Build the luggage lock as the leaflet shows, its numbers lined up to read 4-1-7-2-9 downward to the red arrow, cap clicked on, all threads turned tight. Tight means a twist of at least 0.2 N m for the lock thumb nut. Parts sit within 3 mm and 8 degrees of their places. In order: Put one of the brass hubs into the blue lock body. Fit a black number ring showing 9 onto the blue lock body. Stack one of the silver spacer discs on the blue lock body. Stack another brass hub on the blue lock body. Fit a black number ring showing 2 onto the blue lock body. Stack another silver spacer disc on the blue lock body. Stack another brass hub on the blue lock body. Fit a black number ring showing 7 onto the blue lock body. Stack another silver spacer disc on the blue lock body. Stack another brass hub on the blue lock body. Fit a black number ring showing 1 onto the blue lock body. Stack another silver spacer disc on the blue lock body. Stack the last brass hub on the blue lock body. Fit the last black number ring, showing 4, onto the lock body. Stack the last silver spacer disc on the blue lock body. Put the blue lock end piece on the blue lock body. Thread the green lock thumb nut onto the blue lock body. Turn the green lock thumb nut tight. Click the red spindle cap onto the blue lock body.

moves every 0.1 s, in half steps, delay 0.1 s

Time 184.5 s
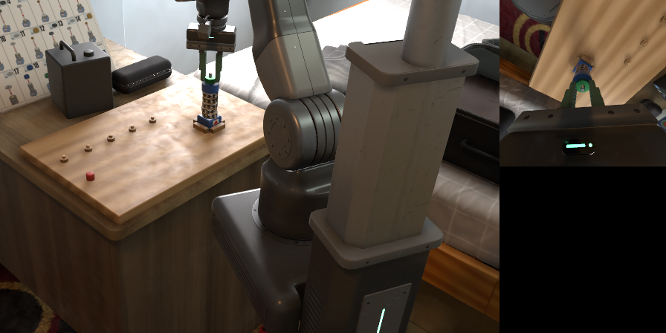C534 R482659585500600500400500506023e498535522

R499502498500594500500
R499502498500604500500
R499502498502606499500
R499502498502606499500
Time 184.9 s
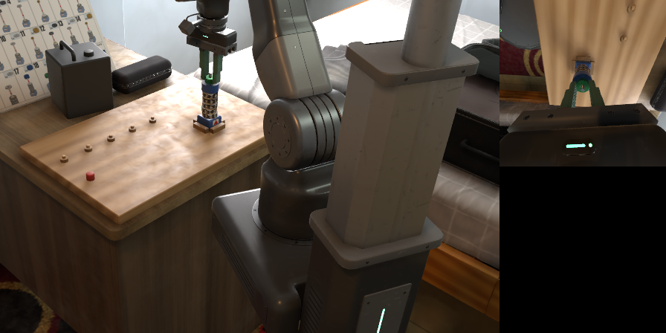C534 R482659585500600500421500562023e498535522

R499502498500604500500
R499502498500604500500
R499502498500606500500
R499502498500606500500
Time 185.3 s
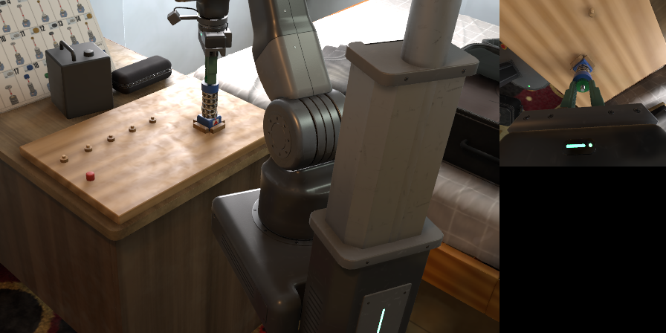C534 R482659584500600500488500599023e498535522

R500502500500606500500
R500502500500604500500
R499502498500604500500
R499502498502606499500
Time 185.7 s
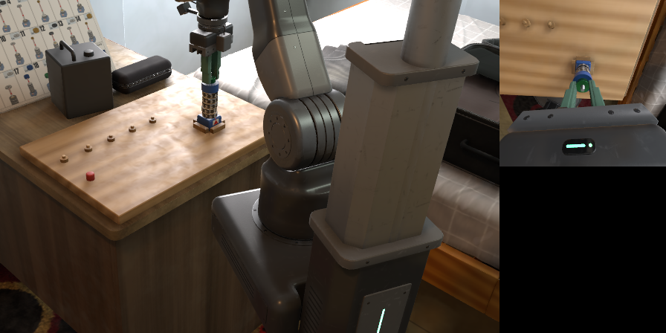C534 R482659584500600500561500579023e498535522

R500502500500606500500
R500502500500606500500
R500502500500606500500
R499502498502604499500
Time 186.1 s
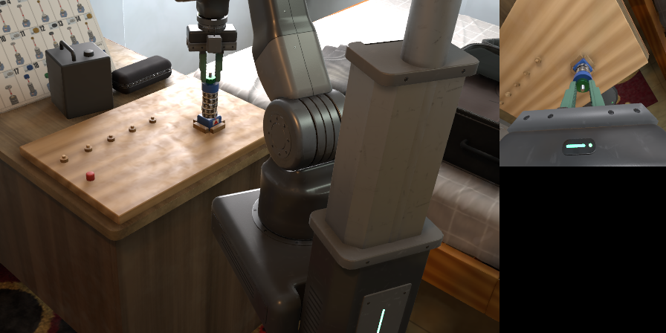C534 R482659584500600499599500512023e498535522

R500502500502604499500
R500502500500606500500
R502502499500606500500
R502502499500606500500
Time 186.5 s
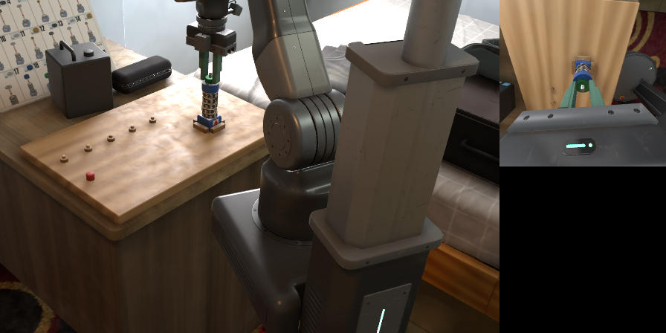C534 R482659584500600500579500439023e498535522

R501502497500606500500
R499502498500604500500
R499502498502604499500
R499502498500606500500
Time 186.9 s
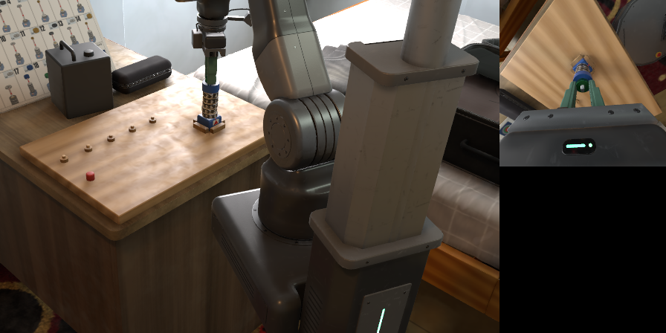C534 R482659584500600500513500401023e498535522

R502502499500606500500
R502502499500606500500
R501502497500582500500
R499502498500540500500
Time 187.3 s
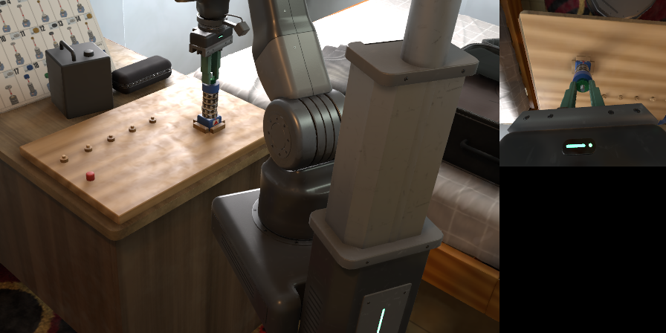C534 R482659584500600500439500421023e498535522

hold
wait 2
R501502497500500500514
hold
hold
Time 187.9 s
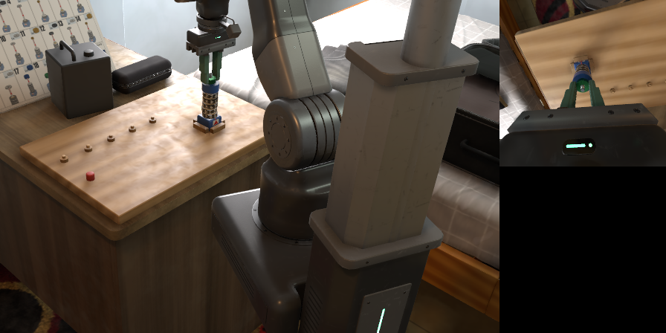C534 R482659584500600500426500433023e498535522

hold
hold
hold
R500500500500476500500
R500500500500434500500
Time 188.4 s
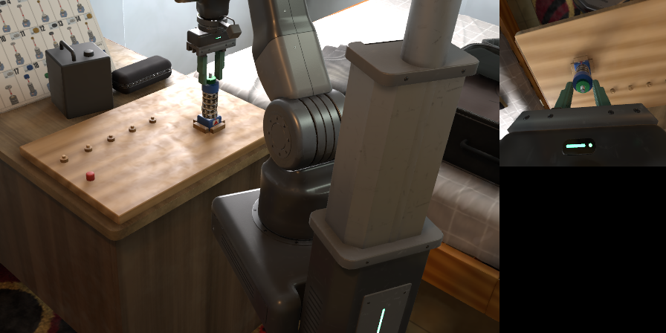C534 R482659584500600500427500432037e498535522

R499502498500406500500
R499502498500396500500
R499502498500394500500
R499500498500394500500
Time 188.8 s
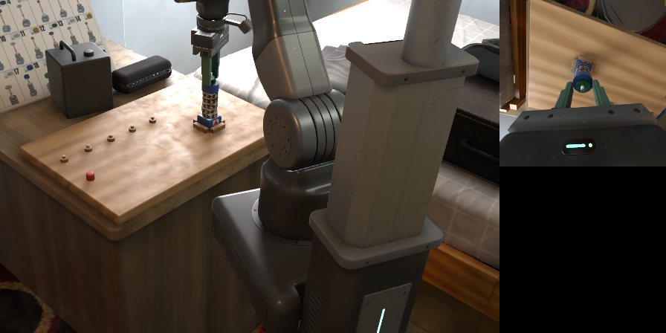C534 R482659584500600500477500403037e498535522

R501502497500396500500
R501502497500396500500
R500502500500394500500
R500500500498394501500
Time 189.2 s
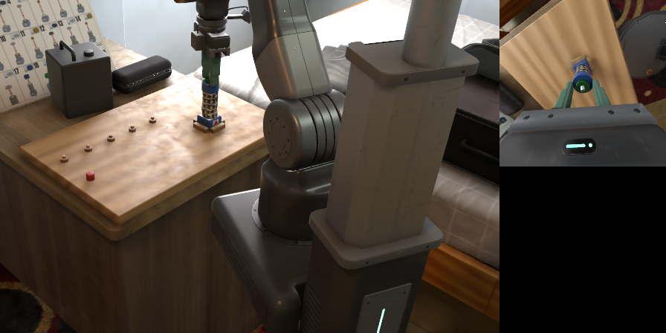C534 R482659584500600500553500415037e498535522

R499500498498396501500
R501502497500396500500
R501502497500394500500
R499500498500394500500
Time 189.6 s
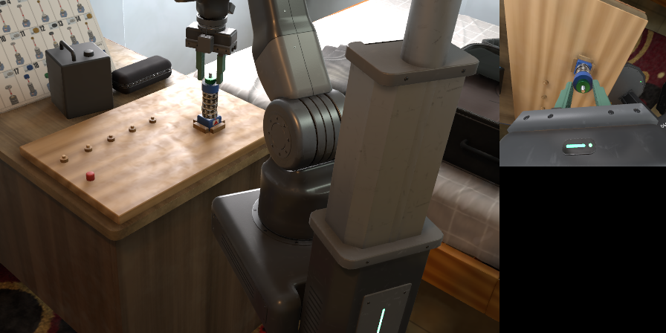C534 R482659584500600500597500477037e498535523

R500500500500396500500
R500502500500396500500
R499502498500394500500
R499502498501394502500
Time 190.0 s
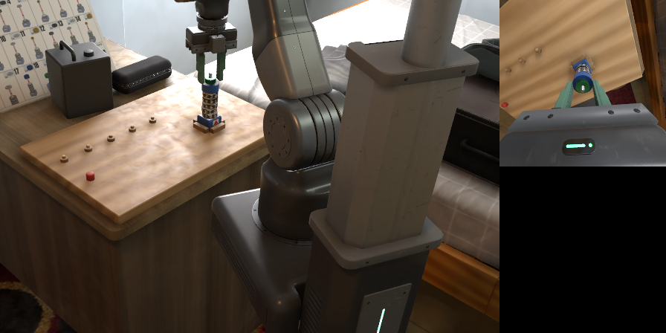C534 R482659585500600500585500552037e498535523

R501500497500394500500
R501500497500396500500
R499502498500396500500
R500502500500394500500
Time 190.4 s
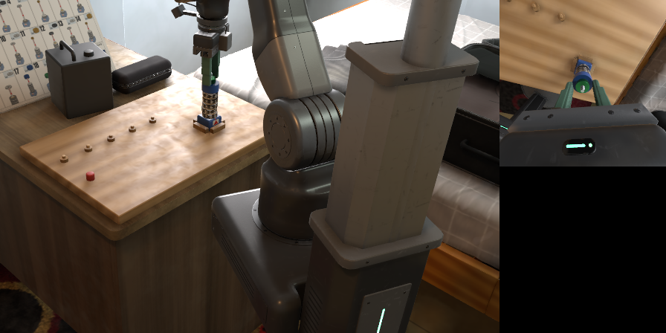C534 R482659584500600500523500597037e498535522

R500502500500394500500
R499500498500396500500
R501502497500396500500
R501502497501394502500
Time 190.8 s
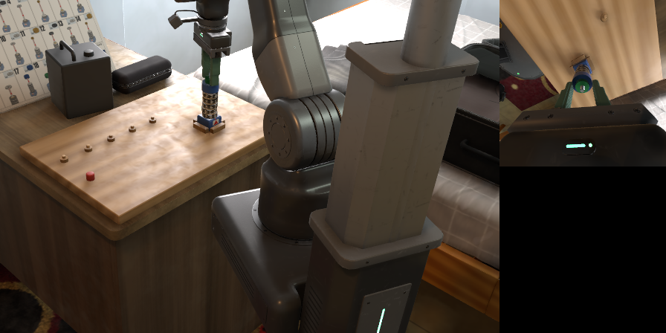C534 R482659585500600500447500585037e498535523

R499502498501394502500
R499500498500394500500
R500500500500418500500
R500502500500460500500
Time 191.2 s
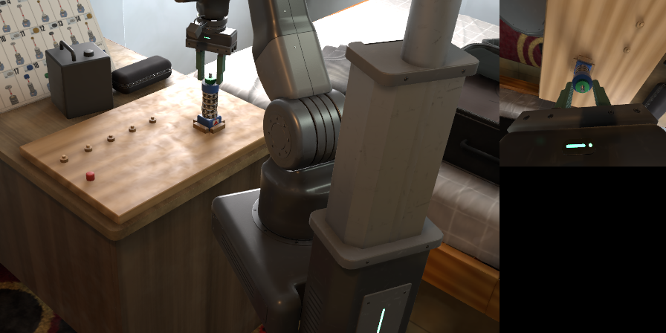C534 R482659584500600500403500523037e498535522

hold
hold
R501500497
hold
hold
